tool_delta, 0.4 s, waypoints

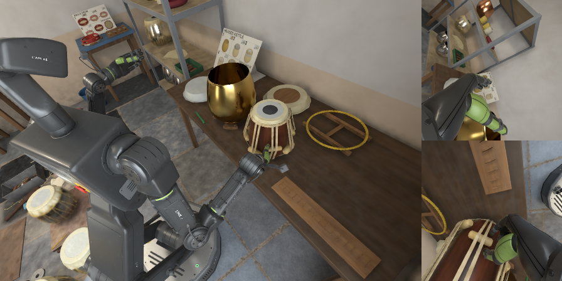R 130 695 513, 39 18 90, 2 98 -21, 20, tips 15 22 125, 16 72 126, 7 43 72, -10 41 61, -21 39 56. L -385 331 845, 96 -11 27, 25 -17 -95, 96, tips 15 12 123, 21 -106 124, 4 -106 125, -13 -107 122, -28 -104 102. Base. Camera 821, -13 74 66, 98 17 0

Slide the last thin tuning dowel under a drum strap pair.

R496502488500500500501t500500500i500500500m500500502r500501502l500500504 L500499500500500500500 B500500500
